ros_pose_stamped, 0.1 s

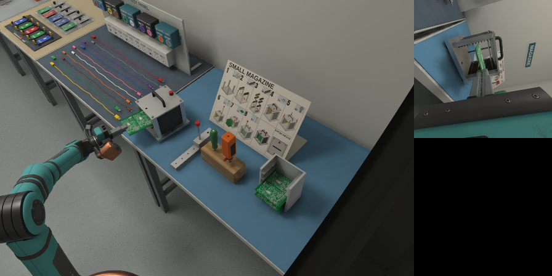R 661 356 100, 95 -32 0, 0 0 100, 0. Base. Camera 174 -600 1142, 47 45 -76, 61 -78 -8
pose: {position: {x: 0.6615, y: 0.3558, z: 0.1004}, orientation: {x: 0.575, y: 0.413, z: 0.409, w: 0.576}}
gripper: {position: 0.0005}
base: {forward: 0.0000, left: 0.0000, turn_left: 0.000}

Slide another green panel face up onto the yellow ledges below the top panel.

pose: {position: {x: 0.6713, y: 0.3541, z: 0.1008}, orientation: {x: 0.575, y: 0.413, z: 0.409, w: 0.576}}
base: {forward: 0.0002, left: 0.0001, turn_left: 0.000}
